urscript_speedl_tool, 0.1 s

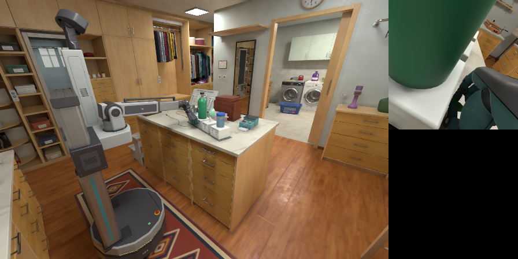R -1 560 1456, 16 98 12, 51 2 -86, 0, tips 17 38 104, 19 59 103, 7 32 70, -8 28 63, -17 31 56. Base. Camera 1475, -1 39 92, 100 3 0

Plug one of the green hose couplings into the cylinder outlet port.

speedl(in_tool([-0.012, 0.004, 0.000, 0.00, 0.00, 0.00]), a=5)
rq_move(255)
set_thumb([0.000, 0.000, 0.000])
set_index([0.000, 0.000, 0.000])
set_middle([0.000, 0.000, 0.000])
set_ring([0.000, 0.000, 0.000])
set_little([0.000, 0.000, 0.000])
set_base([0.000, 0.000, 0.00])
